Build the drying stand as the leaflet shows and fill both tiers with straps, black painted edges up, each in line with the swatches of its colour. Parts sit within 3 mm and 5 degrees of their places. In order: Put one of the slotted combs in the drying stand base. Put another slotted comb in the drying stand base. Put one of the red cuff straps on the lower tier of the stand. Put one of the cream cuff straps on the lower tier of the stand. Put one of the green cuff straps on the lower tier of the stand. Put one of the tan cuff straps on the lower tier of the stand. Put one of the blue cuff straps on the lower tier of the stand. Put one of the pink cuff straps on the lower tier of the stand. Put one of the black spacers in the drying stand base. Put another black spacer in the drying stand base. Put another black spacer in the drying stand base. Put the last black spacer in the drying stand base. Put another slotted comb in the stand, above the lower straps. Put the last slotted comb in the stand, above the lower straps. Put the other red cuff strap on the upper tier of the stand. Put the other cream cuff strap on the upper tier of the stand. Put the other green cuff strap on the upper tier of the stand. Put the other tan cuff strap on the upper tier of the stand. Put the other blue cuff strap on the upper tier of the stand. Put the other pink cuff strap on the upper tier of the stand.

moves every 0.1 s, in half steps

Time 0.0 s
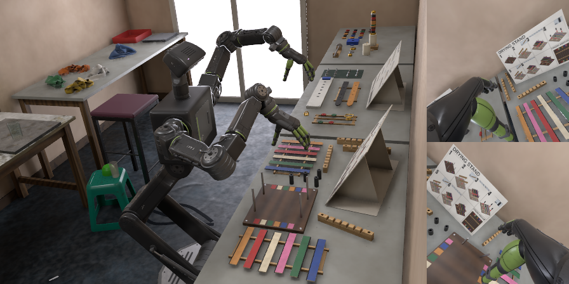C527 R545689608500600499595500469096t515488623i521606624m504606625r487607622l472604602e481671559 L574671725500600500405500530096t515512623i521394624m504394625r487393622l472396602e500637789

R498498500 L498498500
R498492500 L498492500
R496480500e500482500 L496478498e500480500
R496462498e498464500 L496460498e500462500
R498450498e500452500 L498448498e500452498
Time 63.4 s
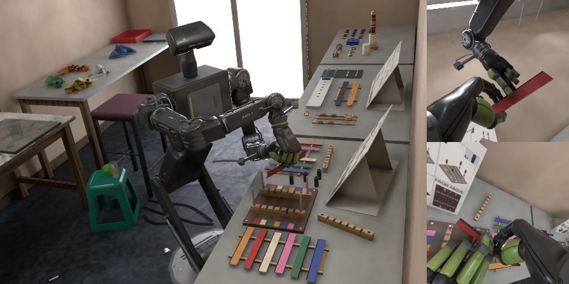C527 R538702597473596512561527425000t515539624i523554625m507554625r490540564l479540557e463661594 L544705606558526423484596521025t515474625i523434626m507435626r490459561l478460555e515741721

Ri499494498m499495498r500500497
Rl501500498
Rr500500497l500500498 Lt501495499i500502499
L498498502t500497500i500501500m500502500
Ri499495498r499500497l500500498 L496498504t500501500i500499500m500499500e512498500
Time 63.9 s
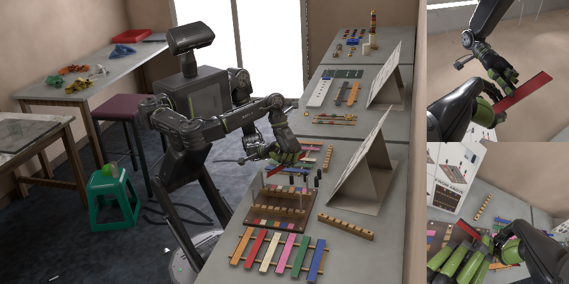C527 R538702597473596512561527425000t515539624i523554625m506554625r491540560l479540554e463661594 L544705606558526423484596521025t515475625i524434626m507435626r490459561l478460555e515741721

Lt500502500i500498500m500497500e516498501
Rr500501498l500501498 Lt500504500i500496500m500496500
L494492514t500505500i500494500m500494500r500500502l500500501e510500510
L485486534t500502500i500496500l500500502e521498527
Rr499501499l500501499 L504488554r500500502e533494547
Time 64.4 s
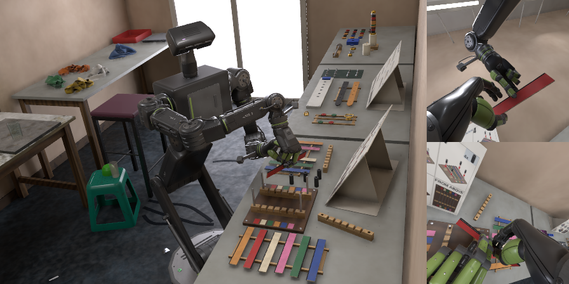C527 R538702597473596512561527425000t515539624i524554625m506554625r491541557l479541552e463661594 L543703610558526423484596521036t515479625i524428626m507428626r490459562l478460556e519740724

L540492567502500500500m500500499r500500502l500500502e544488567
L558494566510504502500r500500502e556480572
Rr500502499 L552494552522512507500
L535490535528518509500r500500501l501501501
R498498500 L517490521530518509500r500501501
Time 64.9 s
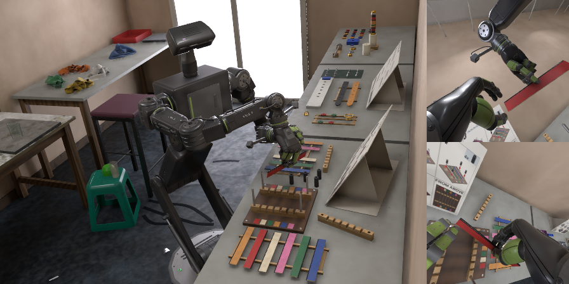C527 R539702597473596512561527425000t515539624i524554625m506554625r490543556l478542551e463661594 L554703624551539423482592535036t515479625i524428626m507428625r490459565l478460559e536734741

L508494510532518511500
L504496506534518511500l501501501
L502494504534518511500
L500494502534518511500
L500496502532518511500
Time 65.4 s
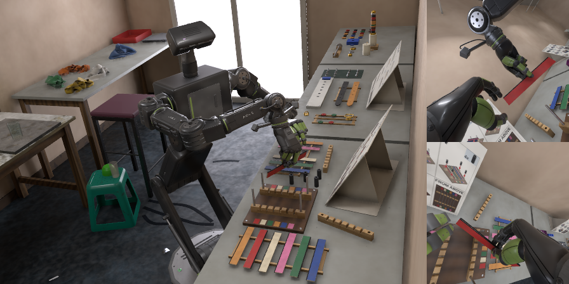C527 R539702597473596512561527425000t515539624i524554625m506554625r490543556l478542551e463661594 L556702626534565432482575563036t515479625i524428626m507428625r490460566l479461560e561716742

L500496502532520511500
L500498502532520511500
L500498502532518511500
L500500504534518511500
L500500508534520511500
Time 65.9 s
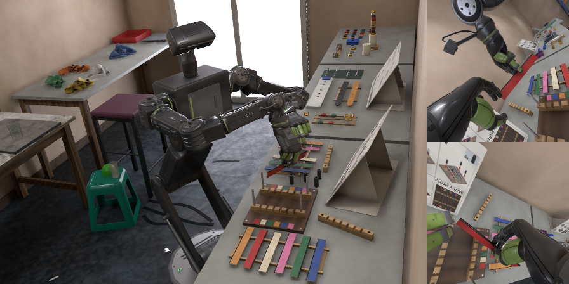C527 R539702597473596512561527425000t515539624i524554625m506554625r490543556l478542551e463661593 L556704628516585451488551585036t515479625i524428626m507428625r490460566l479461560e574698739

R492508506500496498500 L500504514532520511500
R484524515496490496500 L499510520530520509500
R471542525494484492500 L501518530530520509500
R463558533492478488500 L505528546530522507500
R457570539490474486500 L506540564524522505500
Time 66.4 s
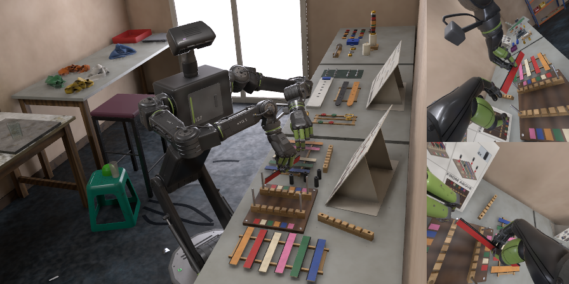C527 R534711602477597505570520432000t515539624i524554625m506554625r490543556l478542551e456667590 L557709636502597475502525597036t515479625i524428626m507428625r490460566l479461560e578687741

R455572541488472486500 L508550578516518501500
R455574543488472486500e450542484 L509556588510516498500
R455576543490472486500 L509558588510514498500
R455574539490474486500 L509558586510514498500
R459570537490474488500 L509558586510516498500
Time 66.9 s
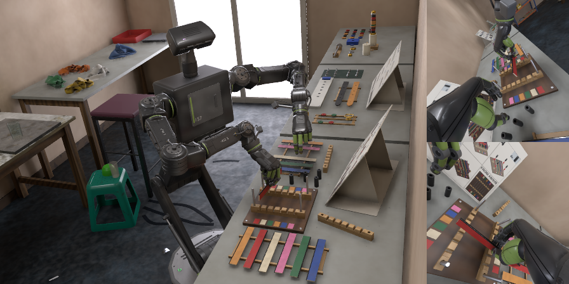C527 R523731612491599490587503451000t515539624i524554625m506554625r490543556l478542551e442680585 L560724659499599486517513598036t515479625i524428626m507428625r490460566l479461560e574673763

R465558531492478490500 L509558586510516498500
R473542523494484492500 L509558586510514498500
R484524513498490494500 L509558586510514498500
R492508506 L509556586510516498500
L509556586508516498500
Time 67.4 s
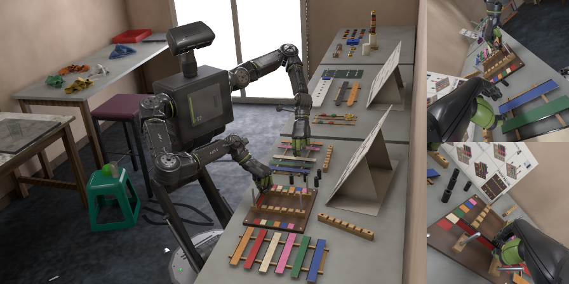C527 R518741617499599486593495463000t515539624i524554625m506554625r490543556l478542551e435687585 L563740683499600495531504595036t515479625i524428626m507428625r490460566l479461560e568656773

R498498500 L509554584508514498500
L508546570508512498500
L504534552506510498500
L503518532504508498500
L500506514
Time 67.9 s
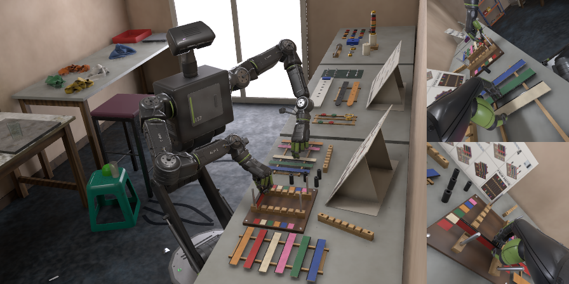C527 R518741617499599486593495463000t515539624i524554625m506554625r490543556l478542551e435687585 L565751700500600501540499592036t515479625i524428626m507428625r490460566l479461560e566652775

hold
hold
hold
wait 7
L496498498
hold
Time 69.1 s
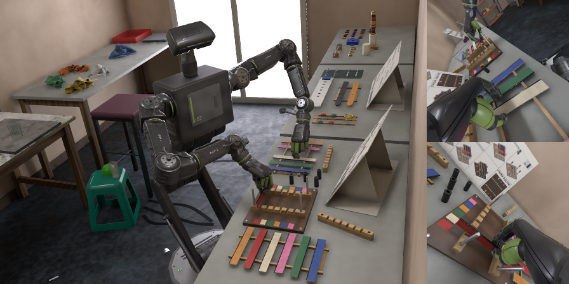C527 R518741617499599486593495463000t515539624i524554625m506554625r490543556l478542551e435687585 L565751700501600502541498591036t515479625i524428626m507428625r490460566l479461560e566652774

hold
R498500500 L498500500
R498508500498498500500 L502512502498500500500
R500518498 L504526502
R500520500e506504504 L502528500498500500500
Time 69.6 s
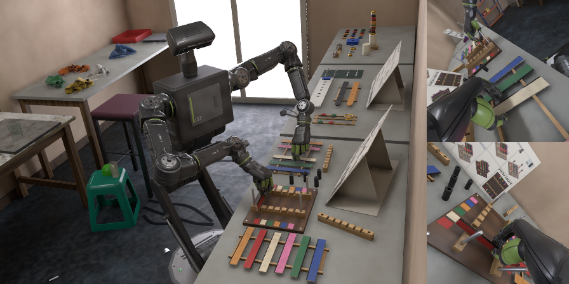C527 R518744617499599485593495464000t515539624i524554625m506554625r490543556l478542551e435688586 L566755701500600501541499591036t515479625i524428626m507428625r490460566l479461560e567654774

R500518500500500500500 L498522500t500494499i500506499m500506500
R498514500 L498510500m500510500
R496514500 Lt500494500i500506500m500505500
R498508500 Lt500501500i500504500m499500500
Rt500510496 Li500504500m500499500
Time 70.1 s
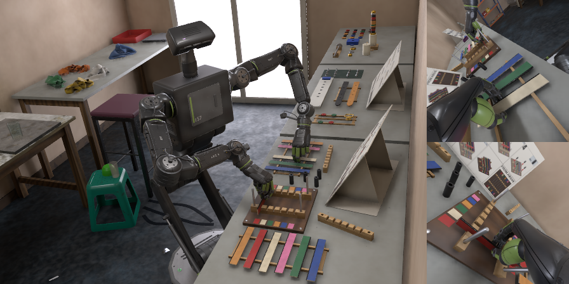C527 R518748617499599485593495464000t515539624i524554625m506554625r490543556l478542551e435689586 L566758700500600500541500591027t515476625i524435625m506434625r490460566l479461560e568657773

Lt500496499i500501499m500503499l500500499
Lt501493499m500504499r500499498l500500498
Lr500500497l500500497
Lt501495499r500500497
Lt500496499r500500497l501499498
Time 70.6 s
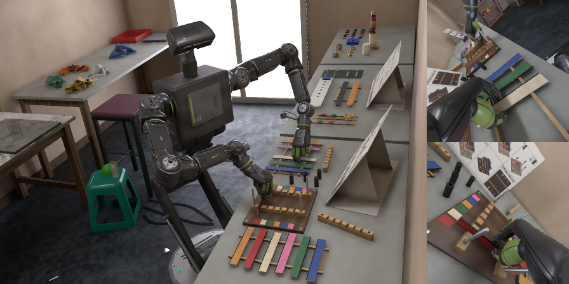C527 R518748617499599485593495464000t515539624i524553625m506554625r490543556l478542551e436689586 L566758700500600500541500591025t515474624i524434625m506435625r490460563l479461557e568657773

Lr500499498
hold
hold
Rt500505499i500498499m500498499 L498478500
R496496502t501500500i500499500m500499500 L496456496
Rt500498500i500502500m500502500 L491442474498496500500
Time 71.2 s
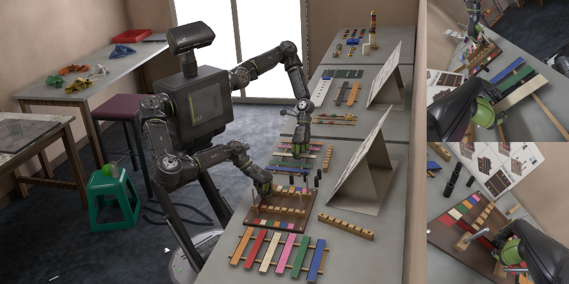C527 R518748617499599485593496464002t515537624i524554625m506554625r490543556l478542551e435689586 L566752700500600500540500592025t515474624i524434625m506435625r490459561l479460556e567654774

R498496500t500497500i500503500m500503500 L484440447494492502500
R498492500 L480444427492488502500
R498484500t500499500i500503500m500503500 L477450415492484502500r500500499l500500499
R498476500r500500503l501498503 L473454409490484504500
R500468498t500495500i500507500m500507500r500498506l500498505 L473454407490484504500
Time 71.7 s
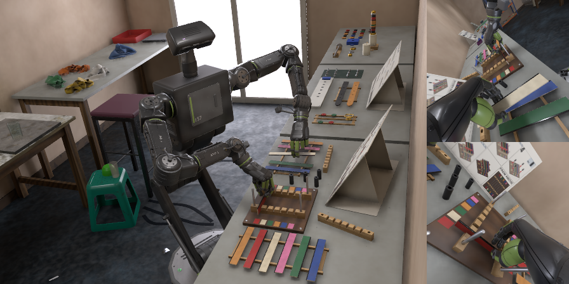C527 R518744617499599485593495464008t515535624i524558625m506558625r490543558l479540553e435688586 L560739678499600492529508595025t515474624i524434625m506435625r490459561l479460555e569658772

R502456494502504502500t500494500r500496505l500499504 L475452407490482502500
R506446488504508504500r500498505l500500502 L475452407490482502500
R519428473508518504500r500499505l501500502e522456493 L473454409488482502500e518582449
R529416457514528506500r500501503e530446495 L473454409488482502500e518578435
R536408451518532509500r500500502l500500502 L475452407490484502500
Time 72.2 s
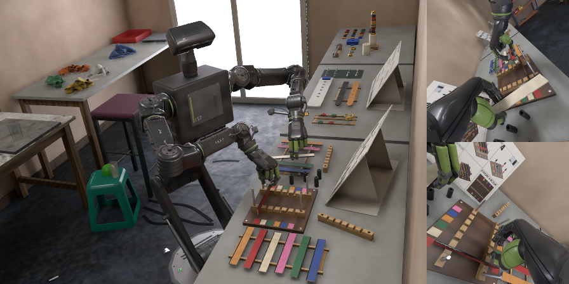C527 R523726610493600493586503449019t515530624i524564625m506564625r490540565l479540557e440679584 L554727652499598483513517598025t515474624i524434625m506435625r490459561l479460555e574679760

R534406451518532511500l500500502 L475454409490484502500
R534406451516532509500 L475456413484482499500
R534406451516532509500 L475458419478480497500
R533408453516530509500l501500501 L476464433474478495500
R531414455514528508500 L480472447470478493500
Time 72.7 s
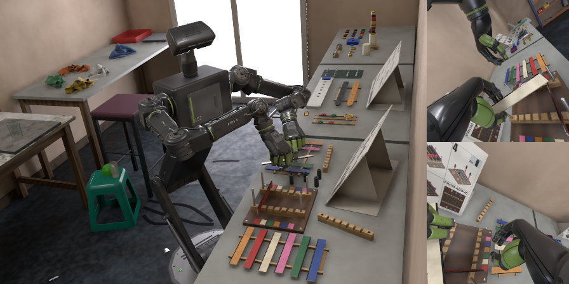C527 R533702598485598513567520428019t515530624i524564625m506564625r490540566l479539559e450665587 L549716630505594466496534594025t515474624i524434625m506435625r490459561l479460555e575697738

R523432465512524506500e537454517 L483478459468480491500
R515450474508518504500 L485480466468480489500
R504474486 L485482470468480489500
R500490496 L485484472468482489500
L487488474468482489500
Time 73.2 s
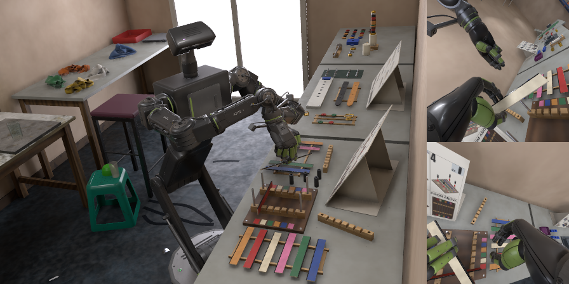C527 R536693593484597519558525423019t515530624i524564625m506564625r490540566l479540559e456658589 L546711620521579443486560578025t515474624i524434625m506435625r490459561l479460555e565714731

L489490474468482489500
L491490476468482489500
L491488478466480489500t499496499
L491490478466480489500
L489490478468482489500
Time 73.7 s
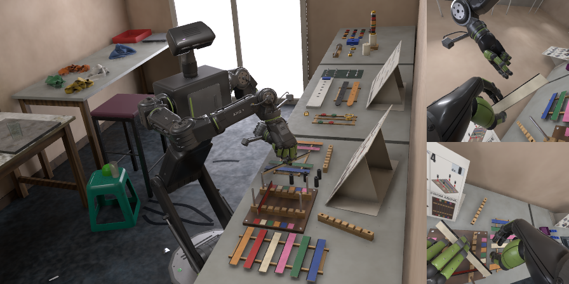C527 R536693593484597519558525423019t515530624i524564625m506564625r490540566l479540559e456658589 L545708612539557427481582554025t515474624i524434625m506435625r490459561l479460555e546730727

L489490476468482487500e419542481
L491490476468480489500e417534477
L491492478468480489500e423528476
L491492480470482489500e447516472
L491492482478486491500e477506473
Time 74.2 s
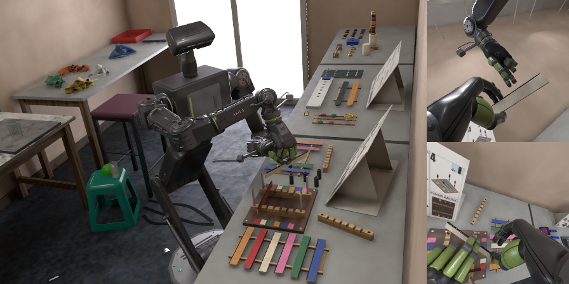C527 R536693593484597519558525423019t515530624i524564625m506564625r490540566l479540559e456658589 L543706606555532423483595527025t515475624i524434625m506435625r490459561l479460555e527738721

L492490488484492493500e497500476
L498494496490496496500
hold
hold
hold
hold
